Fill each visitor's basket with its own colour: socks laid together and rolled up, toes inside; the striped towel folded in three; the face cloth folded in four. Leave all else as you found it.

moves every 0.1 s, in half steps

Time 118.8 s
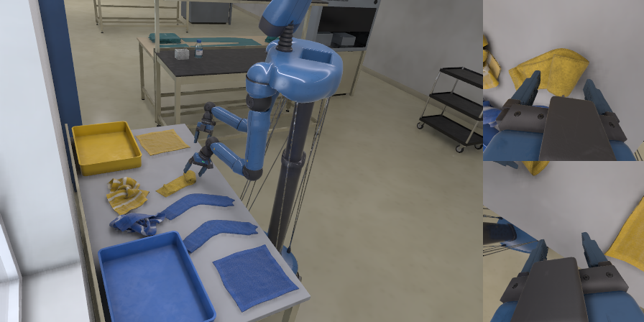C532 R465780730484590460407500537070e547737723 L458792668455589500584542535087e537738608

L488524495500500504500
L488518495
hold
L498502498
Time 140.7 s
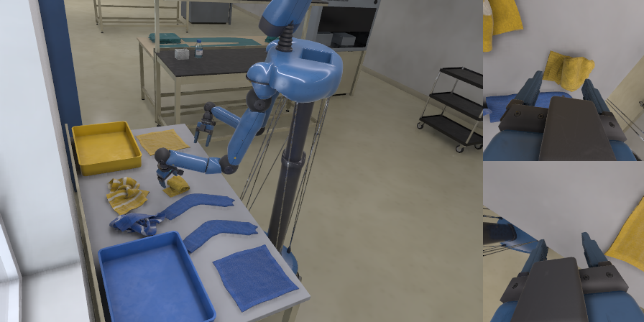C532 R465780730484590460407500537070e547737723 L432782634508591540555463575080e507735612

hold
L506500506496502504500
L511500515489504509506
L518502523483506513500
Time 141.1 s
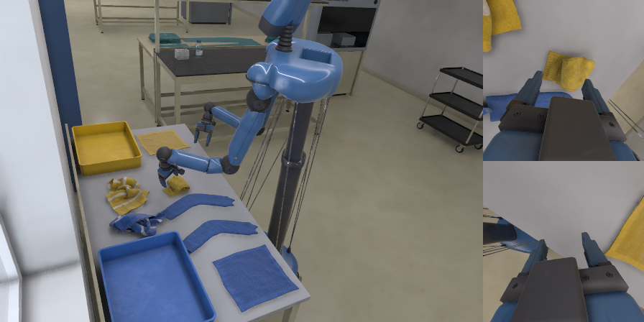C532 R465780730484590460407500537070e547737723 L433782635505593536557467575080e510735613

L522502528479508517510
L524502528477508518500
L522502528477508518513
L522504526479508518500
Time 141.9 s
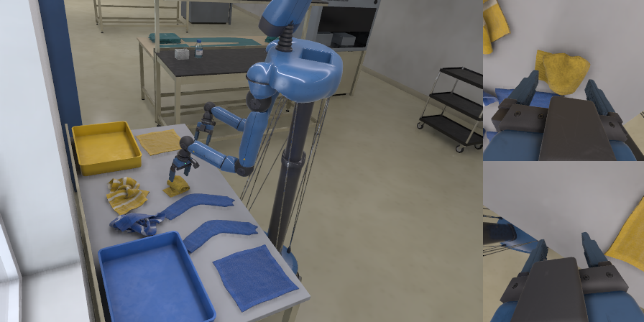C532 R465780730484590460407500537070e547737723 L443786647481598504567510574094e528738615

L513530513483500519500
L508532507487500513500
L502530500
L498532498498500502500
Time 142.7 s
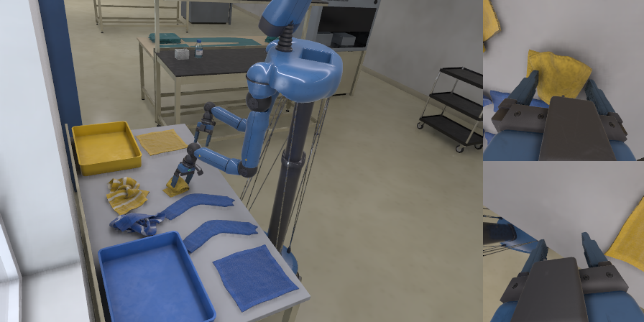C532 R465780730484590460407500537070e547737723 L444798648471595493565525572094e531738614

hold
hold
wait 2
L500500500500500500488
L500502500
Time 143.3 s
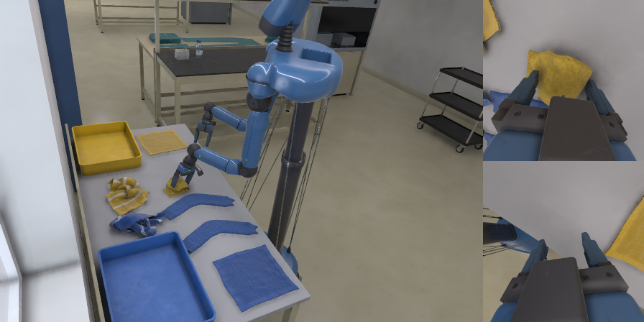C532 R465780730484590460407500537070e547737723 L444799648470595493565526572094e532738614

L500504500500500500476
hold
L500502500500500500490
L500502500500500500490
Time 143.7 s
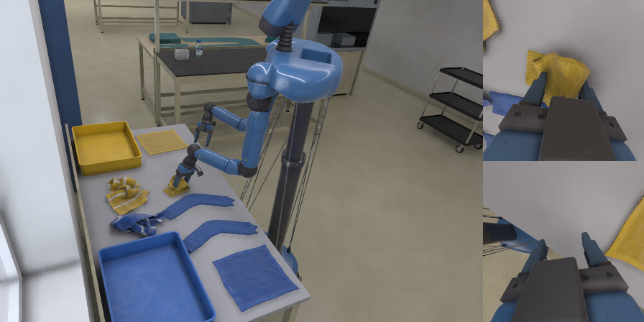C532 R465780730484590460407500537070e547737723 L444799648470595493565526572060e531738614

L500504500500500500490
L500504500500500500490
L500504500500500500490
L500504500500500500490
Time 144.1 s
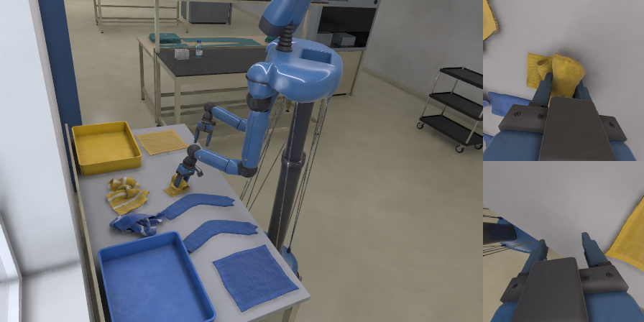C532 R465780730484590460407500537070e547737723 L443800648470595493565526572041e531738614

L502504500500500498492
hold
hold
L500502498500500500500
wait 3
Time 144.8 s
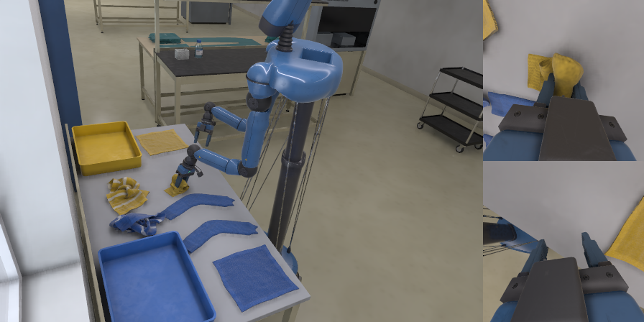C532 R465780730484590460407500537070e547737723 L444800648470595493565526572034e531738614

hold
L500502500500500498497
L500500500502500498504
L500498500504500496500
L502496500506500494500
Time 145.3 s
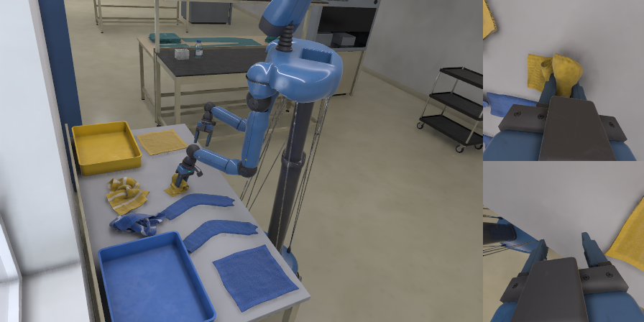C532 R465780730484590460407500537070e547737723 L444800648471596494565524572029e531738614

L504492502511500491500
L506490504517500485500
L505486508521500482490
L507484509522500480500
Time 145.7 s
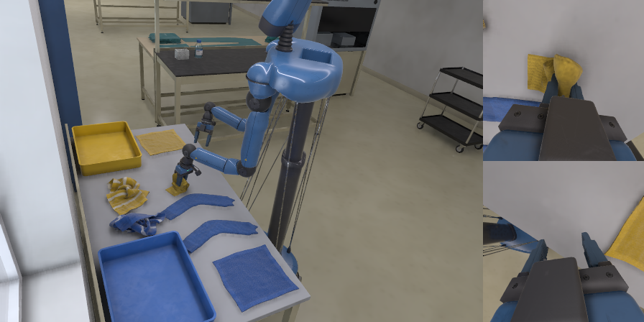C532 R465780730484590460407500537070e547737723 L445798649481598505567509574022e529738614

L507484509519500481506
L504490504511500489500
L502496502504500496500
hold
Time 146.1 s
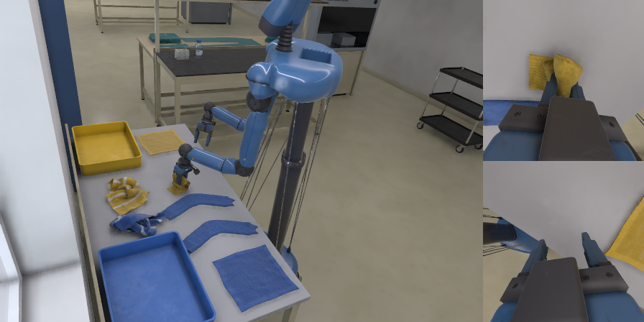C532 R465780730484590460407500537070e547737723 L446796650490598515567496574029e527738615

L500500500
L500500500
hold
L502498500502500498497
L502496500506500494496
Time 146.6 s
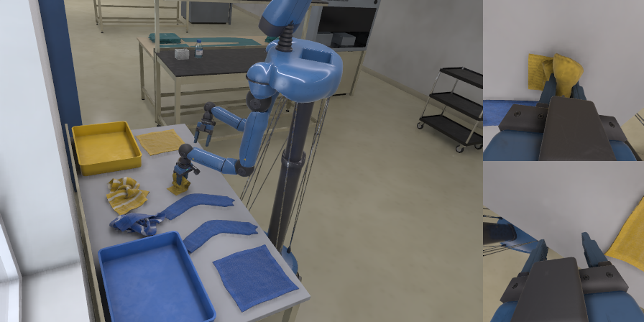C532 R465780730484590460407500537070e547737723 L446796650490598515567495574029e527738615

L500492500511500491509
L502490502517500483500
L504490502522500480508
L504490502522500480500
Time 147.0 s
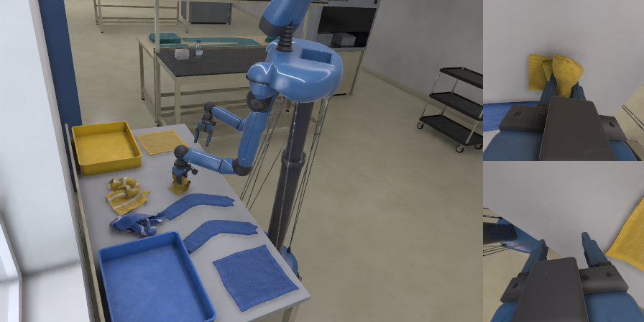C532 R465780730484590460407500537070e547737723 L446794650501596527566479572028e523738615

L502490502522500480500
L502490502522500480500
L502490500522500480497
L502492500524500480496
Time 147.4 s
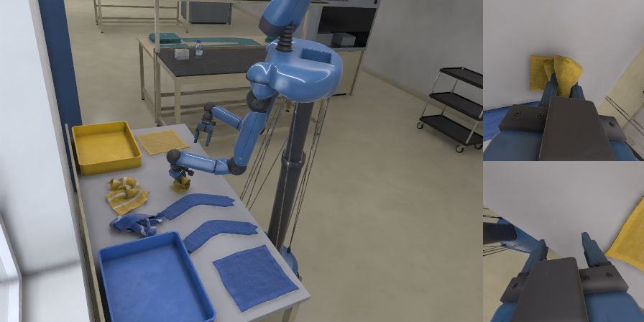C532 R465780730484590460407500537070e547737723 L447792651515589543561457567025e517737615

L502494498524500480500
L500494500522500480500
L502494500522500480500
L502496500522500480500
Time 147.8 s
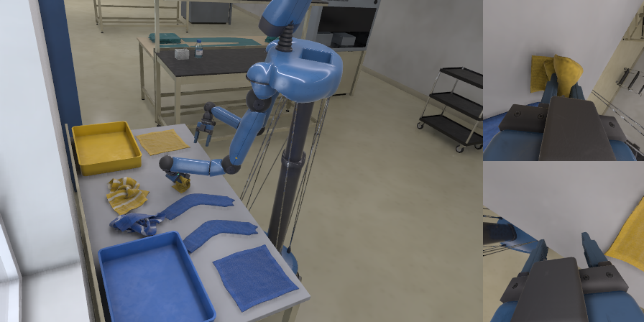C532 R465780730484590460407500537070e547737723 L447791651528577557553438558024e510735614

L500496498522500480500
L500498498522500480500
L500500498522500480500
L498500496522500480500
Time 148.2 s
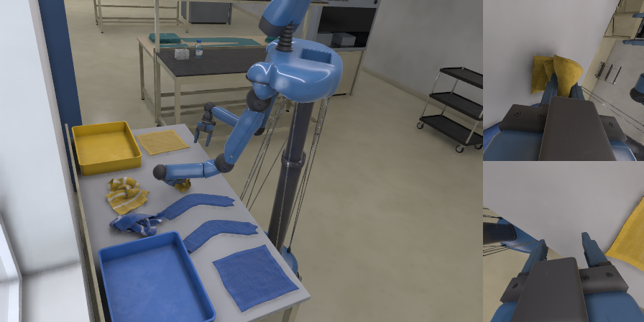C532 R465780730484590460407500537070e547737723 L447790650538563568543423547024e501733612

L494500494521500482503
L493502489521500482500
L489506485517500483500
L487508485513500487500
